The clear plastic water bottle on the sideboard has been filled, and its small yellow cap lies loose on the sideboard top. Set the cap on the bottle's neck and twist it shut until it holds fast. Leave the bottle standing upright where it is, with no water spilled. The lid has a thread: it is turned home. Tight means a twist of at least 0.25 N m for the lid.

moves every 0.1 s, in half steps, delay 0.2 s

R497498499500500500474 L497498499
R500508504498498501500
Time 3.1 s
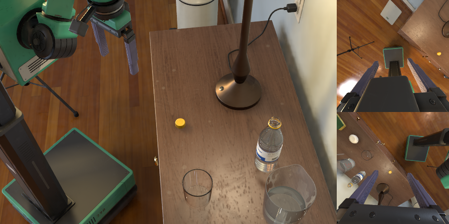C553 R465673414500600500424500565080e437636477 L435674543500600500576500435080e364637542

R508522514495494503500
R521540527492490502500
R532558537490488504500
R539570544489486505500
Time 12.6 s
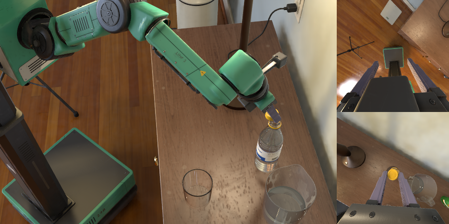C553 R555717407542589519549495413030e467656437 L435674543500600500576500435080e364637542

R498512501
R497508499
R499504498
R503502498
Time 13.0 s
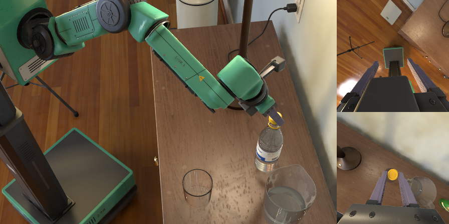C553 R556720407546587518549492413030e467655437 L435674543500600500576500435080e364637542

R502502499503500505500
R497502499505500511500
R496500500506500513500
R496500500505500511500
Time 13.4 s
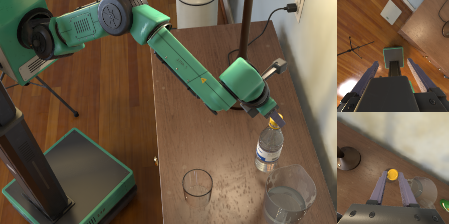C553 R557722407544588518549494413030e468658436 L435674543500600500576500435080e364637542

hold
hold
R496498500500500500500
hold
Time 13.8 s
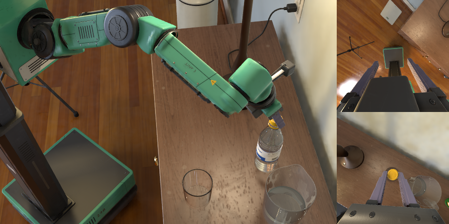C553 R556722407537591521549500413030e470663433 L435674543500600500576500435080e364637542

hold
R497502499
R496506498500502500500
R496508498500514500500
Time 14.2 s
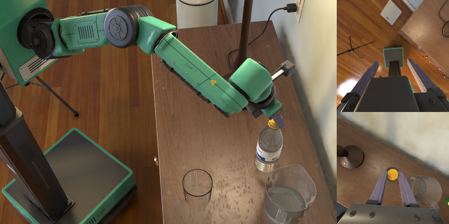C553 R556722407537591521549500413030e470663433 L435674543500600500576500435080e364637542

R498508497498526501500
R498508497499534503500
R498508497501538502500
R498508497501538502500
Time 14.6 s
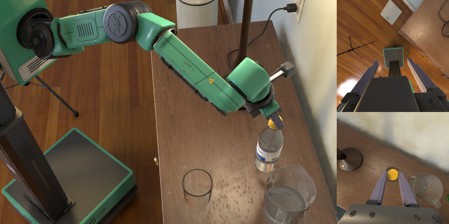C553 R556723407539591517541500409030e470662436 L434674543500600500576500435080e364637542

R498508497499538503500
R498508497499538503500 L499498498
R496508498500538500500
R496508498500540500500
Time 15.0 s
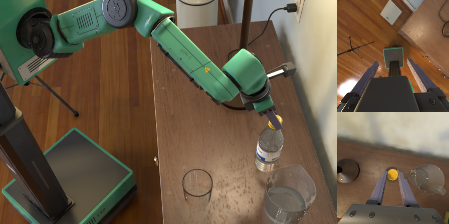C553 R556723407542591505512500401030e470657445 L434674543500600500576500435080e364637542

R498508497501540502500
R498508497501538502500
R498508497501538502500
R498508497501538502500
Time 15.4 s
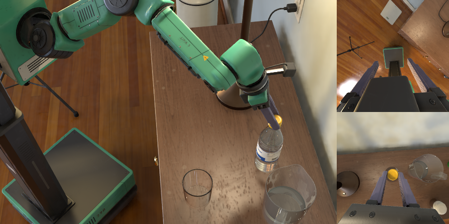C553 R556723407542591494487500401030e470657451 L434674543500600500576500435080e364637542

R498508497501538502500
R496508498501538502500
R496508498501538502500
R498508497501538502500
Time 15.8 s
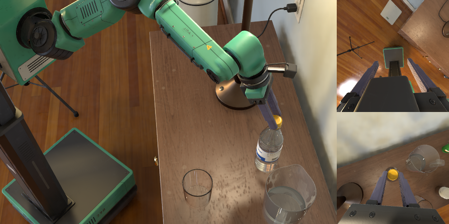C553 R556723406539591484461500408030e472659457 L434674543500600500576500435080e364637542

R498508497501538502500
R496508498500538500500
R495508496500540500500
R498508497501540502500
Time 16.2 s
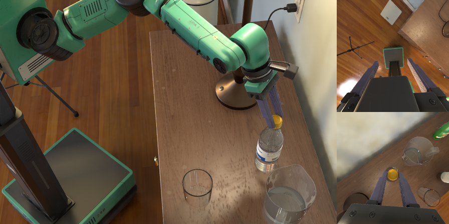C553 R556723406532591473435500424030e474665462 L434674543500600500576500435080e364637542

R498508497501538502500
R498508497501538502500
R497508495501538502500
R495504496500532500500
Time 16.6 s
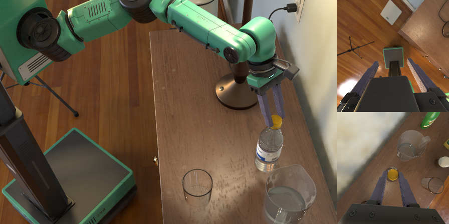C553 R556723407524591466418500442030e476670461 L434674543500600500576500435080e364637542

R494502499500526500515
hold
R496500498500506500500
hold
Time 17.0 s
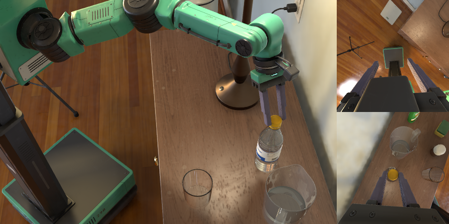C553 R556723407515591461407500464039e478674457 L435674543500600500576500435080e364637542

R494494501500498500500
R495494503500486500500
R497494502499474498500
R497496499499466498500
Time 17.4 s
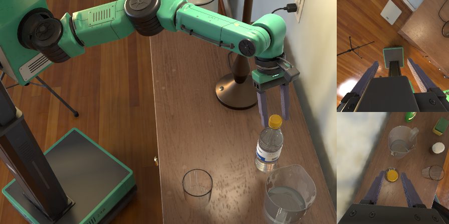C553 R556723406515591461406500465045e478674457 L435674543500600500576500435080e364637542

R497498499500464500500
R496498500500464500500
R496498500500464500500
R497498499500462500500
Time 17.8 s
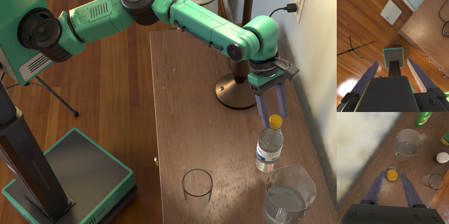C553 R556723406523591465417500444045e476670462 L435674543500600500576500435080e364637542

R497498499500462500500
R497498499500464500500
R498498501500464500500
R498498501499464498500
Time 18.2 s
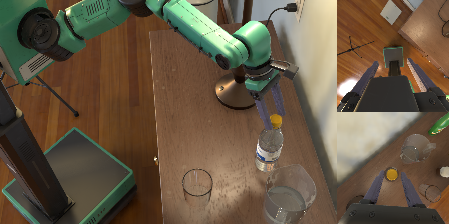C553 R556723406533591474438500421045e473663461 L435674543500600500576500435080e364637542

R496496500501464497500
R496496500502462499500
R497498499500462500500
R498498501500464500500e494488464
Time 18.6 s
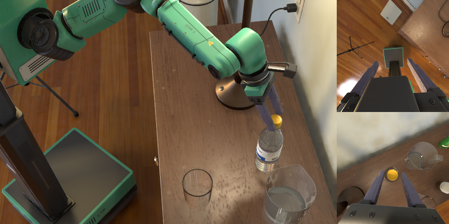C553 R556723407539591482458500409045e471659459 L435674543500600500576500435080e364637542

R498498501500464500500
R496498500500464500500
R496496500500466500500
R497496499500478500500
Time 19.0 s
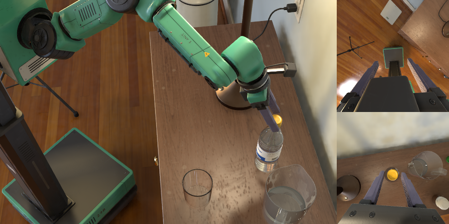C553 R556723407542591495488500401045e470656450 L435674543500600500576500435080e364637542

R497498499
hold
hold
R497498502502486499500
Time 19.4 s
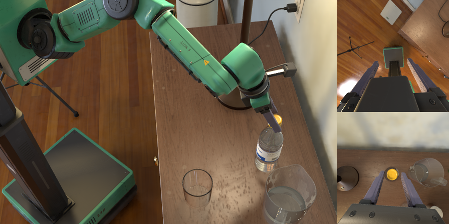C553 R556723406542591501502500400045e469656447 L435674543500600500576500435080e364637542

R497498502502470499500
R496500500500462500500
R497498499499462498500
R497498499499464498500
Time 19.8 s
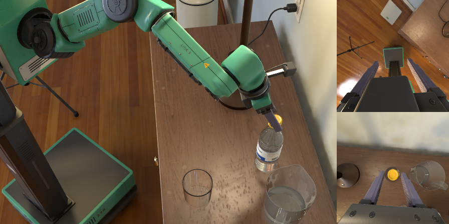C553 R556723407542591506512500401045e469657444 L435674543500600500576500435080e364637542

R497498502500464500500
R497498502500470500500
R496498500502476499500
R496496500502486499500
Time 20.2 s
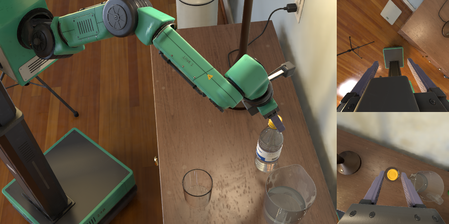C553 R556723407539591516539500408045e470660437 L435674543500600500576500435080e364637542

hold
hold
R496498500500500500460
R496498500500500500460
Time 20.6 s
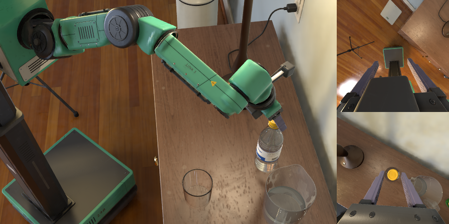C553 R556723407537591521549500413045e470663433 L435674543500600500576500435080e364637542

R497500499500500500460
hold
R497500499500502500500
R496504498500514500500
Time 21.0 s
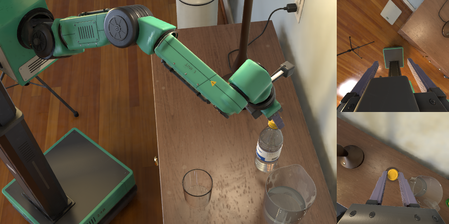C553 R556723407537591521549500413030e470663433 L435674543500600500576500435080e364637542

R498508497498528501500
R498510497499534503500
R498510497499536503500
R498510497499538503500
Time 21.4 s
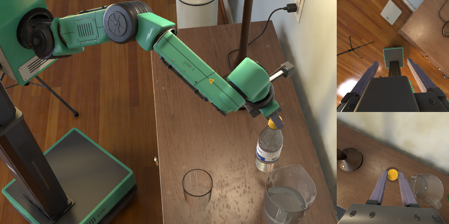C553 R556723407539591516538500407030e470661437 L434674543500600500576500435080e364637542

R498510497499540503500
R498510497499538503500
R498510497499538503500
R498510497499538503500
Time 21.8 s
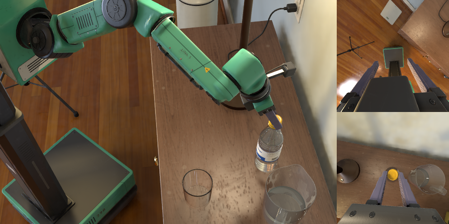C553 R556723407542591505511500401030e470657445 L434674543500600500576500435080e364637542

R497510495501538502500
R498510497501538502500
R498510497499540503500
R498510497499540503500
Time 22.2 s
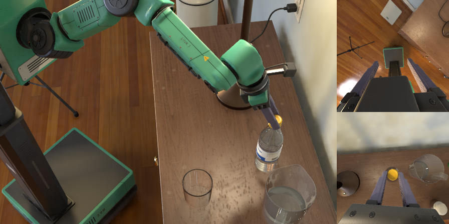C553 R556723407542591495488501401030e470657450 L434674543500600500576500435080e364637542

R498510497501538502500
R498510497501538502500
R497510495501538502500
R497510495501538502500
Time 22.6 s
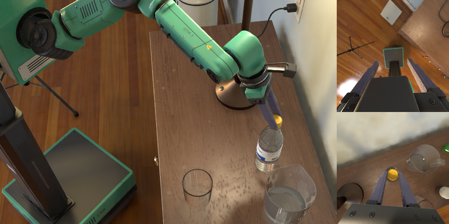C553 R556723407539591484460500408030e471659457 L434674543500600500576500435080e364637542

R498510497499538503500
R498510497499538503500
R497510495501538502500
R497510495501538502500
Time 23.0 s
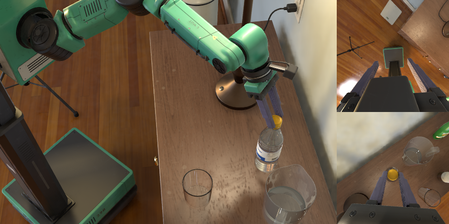C553 R556723407533591474437500422030e473664461 L434674543500600500576500435080e364637542

R497510495501538502500
R498510497501538502500
R498510497501538502500
R496506498501534502500
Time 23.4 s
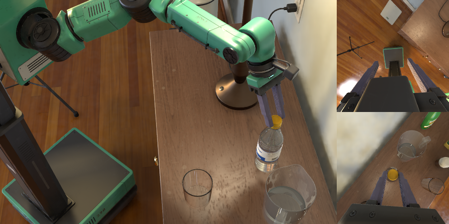C553 R556723407525591466418500442030e476670461 L434674543500600500576500435080e364637542

R496504498501526502515
R496502498500514500500
R494502499500506500500
hold
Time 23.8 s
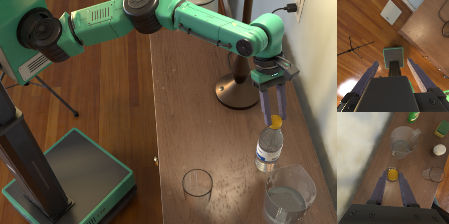C553 R556724407516591461407500463039e478674457 L435674543500600500576500435080e364637542

R494494501500498500500
R496492500502486499500
R497494499502474499500
R498498501500466500500
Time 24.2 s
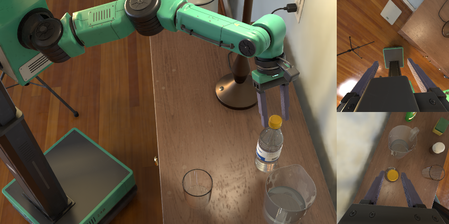C553 R556724406515591460406500465045e478674457 L435674543500600500576500435080e364637542

R496498500497464499500
R497498502499462498500
R497496502500462500500
R497496499500464500500
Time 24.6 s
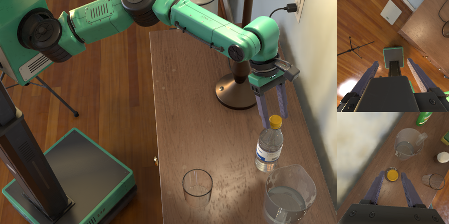C553 R556724406523591465417500444045e476670462 L435674543500600500576500435080e364637542

R497498499500464500500
R497498499500464500500
R497498502500466500500
R496498500500478500500
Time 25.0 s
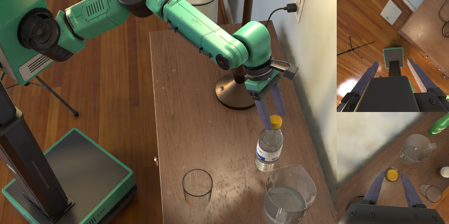C553 R556723407532591473435500424045e473664462 L435674543500600500576500435080e364637542

hold
hold
R498498501
R498498501500498500500
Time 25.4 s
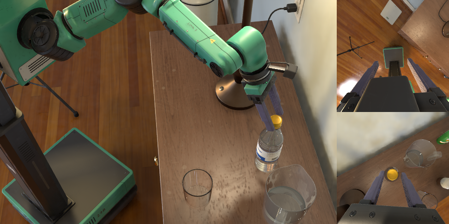C553 R556724407536591478449500414045e472661460 L435674543500600500576500435080e364637542

R497498499501484497500
R498498501501472497500
R497498499500466500500e493484469
R496496500500462500500
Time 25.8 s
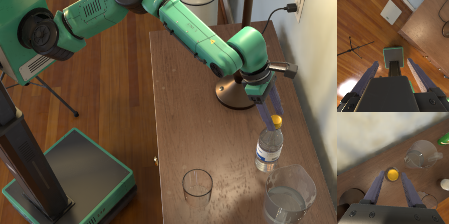C553 R557724407537591480453500412045e472660459 L435674543500600500576500435080e364637542

R497496502500462500500
R498498501500464500500
R498498501500464500500
R496498500500464500500
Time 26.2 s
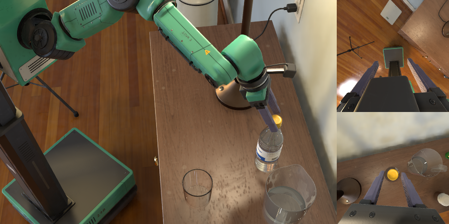C553 R557723407542591492482500402045e470657451 L435674543500600500576500435080e364637542

R496498500500462500500
R496498500502462499500
R497496499502464499500
R497496499500464500500
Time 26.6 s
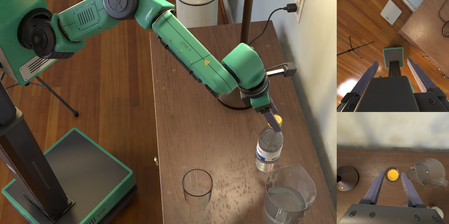C553 R556724407542591502506500400045e469657446 L435674543500600500576500435080e364637542

R497498499499464498500
R497498502499464498500
R497498502500470500500
R496498500502476499500
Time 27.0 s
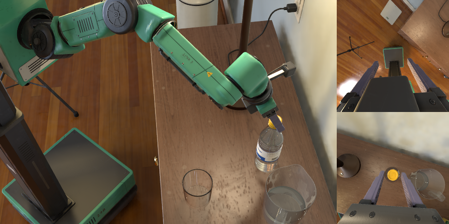C553 R556724407540591514533500405045e470659438 L435674543500600500576500435080e364637542

R496498500502486499500
hold
hold
R497498499500500500460
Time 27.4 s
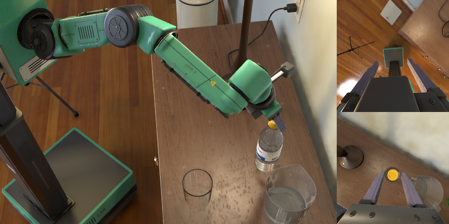C553 R556724407537591521549500413045e470663433 L435674543500600500576500435080e364637542

R497496499500500500460
R497498499500500500460
R496498500500500500463
R496498500500502500500
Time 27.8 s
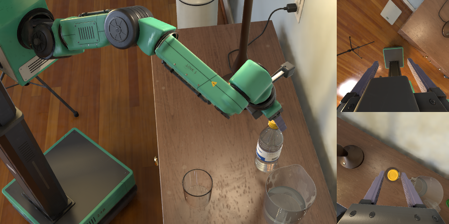C553 R556724407537591521549500413037e470664433 L435674543500600500576500435080e364637542

R498502497500510500500
R498508497500520500500
R498508497498528501500
R497508495498532501500
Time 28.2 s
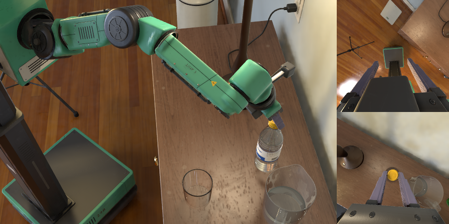C553 R557724407537591520547500412031e470663433 L435674543500600500576500435080e364637542

R498510497499534503500
R498508497499536503500
R497510495499536503500
R498510497499534503500
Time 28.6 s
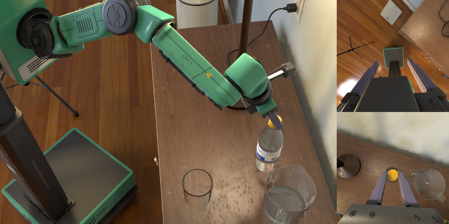C553 R557724407541591510523500403031e470659441 L434674543500600500576500435080e364637542

R496510498499534503500
R496510498499534503500
R497512495501532502500
R497516495501528502500
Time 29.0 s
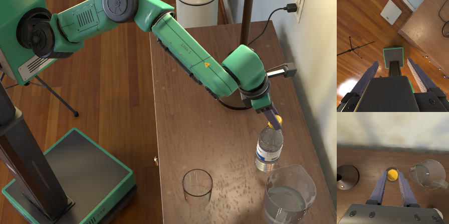C553 R557724407542591501502500400031e470657446 L434674543500600500576500435080e364637542

R499522494500526504500
R499528494501528506500
R498530492503532505500
R499534491501534506500
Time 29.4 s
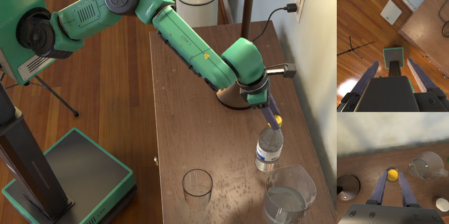C553 R557724407542591492481500402031e471658451 L434674543500600500576500435080e365637542

R499534491501534506500
R499534491501532506500
R499534491501534506500
R499534491501536506500
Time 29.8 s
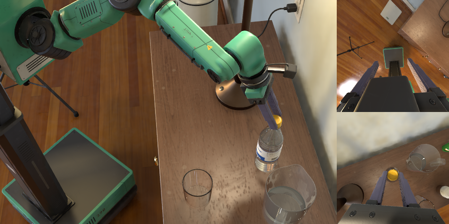C553 R557724407539590483459500409031e472661456 L433674544500600500576500435080e365637542

R499534491503536505500
R499534491503536505500
R499534491502536508500
R499534491504536507500
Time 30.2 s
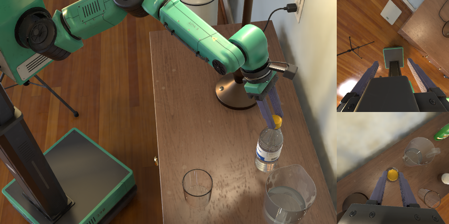C553 R556724407534590474439501421031e474665460 L433674544500600500576500435080e365637542

R499534491503538505500
R499534491503536505500
R500534493504532507500
R500534493503528505500
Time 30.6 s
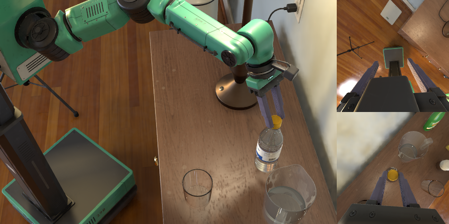C553 R556724406527590467422500438031e476670460 L433674544500600500576500435080e365637542

R500534493503518505500
hold
hold
hold
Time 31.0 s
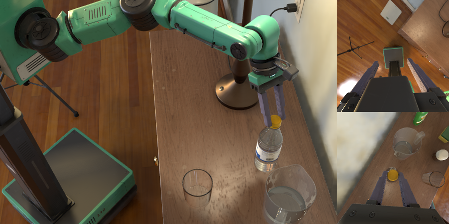C553 R556724407520590462412500452031e477673458 L433674544500600500576500435080e365637542

R500522493504504502500
R500512496
R499506498501504502500
R497500499500502500529
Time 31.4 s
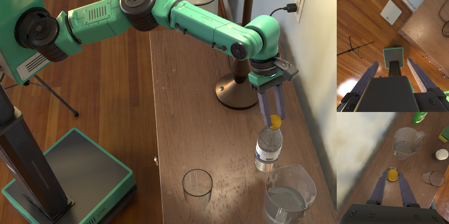C553 R556724407520590463412500453031e477673459 L433674544500600500576500435080e365638542

R496498500
hold
hold
R494492501
